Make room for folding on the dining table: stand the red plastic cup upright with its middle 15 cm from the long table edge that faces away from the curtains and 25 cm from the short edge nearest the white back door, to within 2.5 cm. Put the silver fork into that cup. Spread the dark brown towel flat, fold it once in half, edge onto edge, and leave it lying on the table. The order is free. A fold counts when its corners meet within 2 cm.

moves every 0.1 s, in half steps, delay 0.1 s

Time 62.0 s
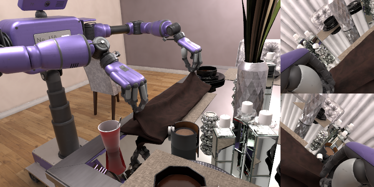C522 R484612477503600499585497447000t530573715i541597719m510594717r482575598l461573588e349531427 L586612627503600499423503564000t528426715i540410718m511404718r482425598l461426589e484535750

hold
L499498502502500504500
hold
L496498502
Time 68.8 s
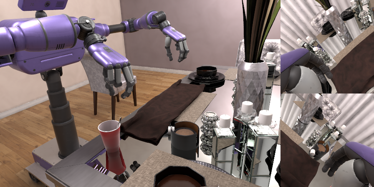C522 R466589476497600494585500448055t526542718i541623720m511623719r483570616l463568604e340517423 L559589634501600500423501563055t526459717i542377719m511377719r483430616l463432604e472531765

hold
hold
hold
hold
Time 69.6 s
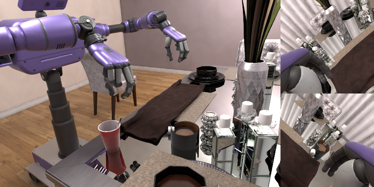C522 R466589476496600494585500448055t526541718i541623720m511623719r483570616l463568604e341517423 L559590634500600500423500563055t526459717i542377719m511377719r483430616l463432604e472531764

hold
hold
hold
hold
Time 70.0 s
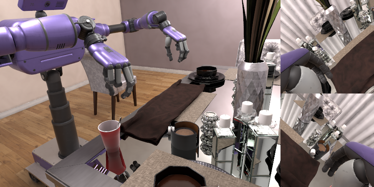C522 R466589476496600494585500448055t526541718i541623720m511623719r483570616l463568604e341517423 L559590634500600500423500563055t526459717i542377719m511377719r483430616l463432604e472531764

hold
hold
hold
hold
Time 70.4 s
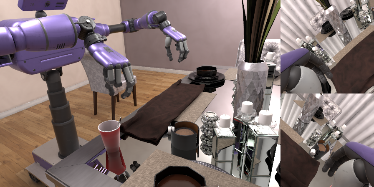C522 R466589476496600494585500448055t526541718i541623720m511623719r483570616l463568604e341517423 L559590634500600500423500563055t526459717i542377719m511377719r483430616l463432604e472531764

hold
hold
hold
hold
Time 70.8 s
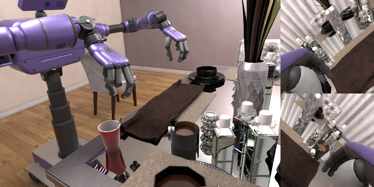C522 R466589476496600494585500448055t526541718i541623720m511623719r483570616l463568604e341517423 L559590634500600500423500563055t526459717i542377719m511377719r483430616l463432604e472531764

done
